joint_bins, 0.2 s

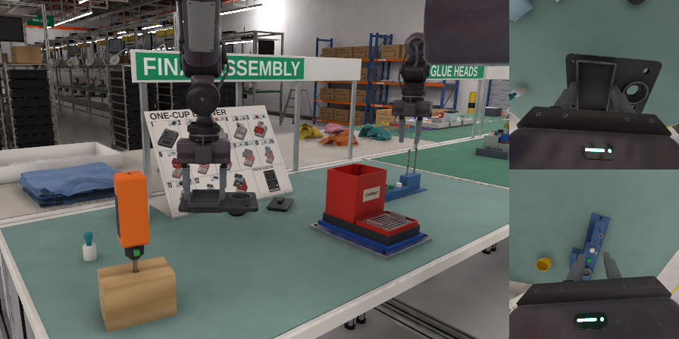R joints 93 68 -115 94 -67 -1 6, 449 -399 171, 0 0 -100, -94 -34 0, 35. L joints 87 53 -119 87 -58 -1 -90, 480 329 112, 1 0 -100, -57 -82 0, 64. Torso joints 888. Base. Camera -271 778 374, 77 -60 -23, -61 -79 1

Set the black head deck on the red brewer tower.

128 128 128 128 128 128 128 81 138 127 133 165 114 115 134 126 128 128 128 128
